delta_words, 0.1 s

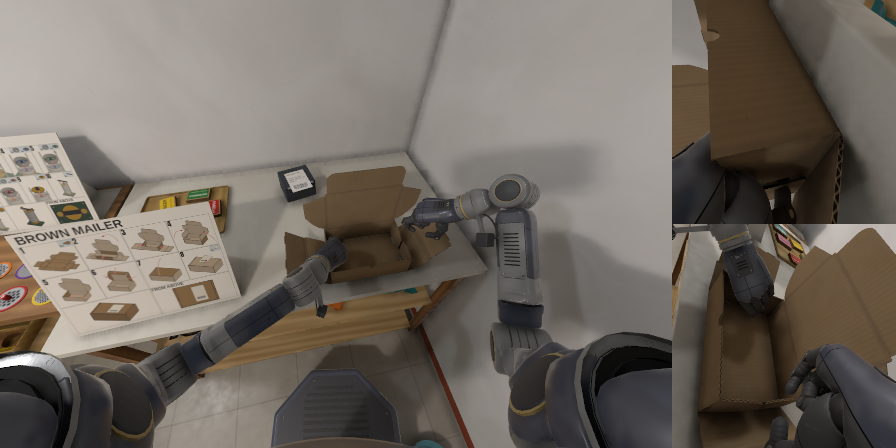R 231 496 377, -2 99 12, -93 -6 37, 14, tips 17 26 106, 17 67 108, 7 43 74, -10 40 66, -21 39 59. L -27 604 391, -30 63 72, -92 0 -38, 0, tips 15 -36 106, 20 -50 105, 6 -48 65, -10 -42 56, -22 -42 51. Base. Camera 622, 0 77 64, 100 0 0

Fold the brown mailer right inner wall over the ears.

R right 13 up 15 away 1 cw 7 tipleft 4 open 1t500500500i500500500m500500500r500501500l500500500 L left 3 down 9 away 2 ccw 1 tipleft 1t506478486i504518487m500502500r500500500l500500500 B500500500
